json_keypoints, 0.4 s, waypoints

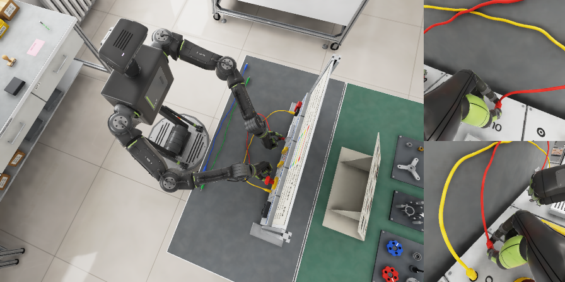R 711 -163 74, 77 -23 -60, 1 94 -35, 0, tips 12 36 124, 17 57 126, 6 45 63, -10 42 57, -22 42 51. L 700 51 74, 76 51 -41, -1 63 77, 1, tips 11 -35 124, 16 -56 127, 7 -45 63, -10 -43 56, -22 -42 51. Base. Camera 605 -412 1290, -17 26 -95, 93 36 -7
{"right": {"points": [619.0, -135.8, 145.8, 711.0, -172.7, 77.4, 711.1, -153.7, 70.3], "thumb": [12.5, 35.6, 123.6], "index": [17.1, 57.1, 126.1], "middle": [6.4, 44.7, 63.2], "ring": [-9.8, 42.5, 56.7], "little": [-22.0, 41.6, 51.2]}, "left": {"points": [609.3, -10.3, 123.3, 700.3, 57.2, 82.4, 700.5, 44.0, 66.2], "thumb": [11.2, -34.7, 124.2], "index": [15.8, -55.9, 126.7], "middle": [6.7, -45.4, 62.7], "ring": [-9.9, -43.0, 56.2], "little": [-22.1, -42.0, 51.3]}, "base": [0.0, 0.0, 0.000]}

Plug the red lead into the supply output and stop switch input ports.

{"right": {"points": [619.7, -135.8, 145.4, 711.8, -172.9, 77.3, 711.9, -153.6, 70.0], "thumb": [14.4, 50.7, 118.8], "index": [19.0, 41.5, 120.1], "middle": [6.3, 44.7, 63.0], "ring": [-9.8, 43.4, 55.9], "little": [-21.7, 41.7, 51.3]}, "left": {"points": [605.4, -10.0, 123.4, 696.3, 57.2, 82.1, 696.5, 44.6, 66.6], "thumb": [14.4, -44.7, 121.6], "index": [17.8, -45.9, 123.7], "middle": [6.7, -44.9, 63.2], "ring": [-9.9, -42.6, 56.5], "little": [-21.7, -42.0, 51.4]}, "base": [-0.1, 0.0, 0.000]}
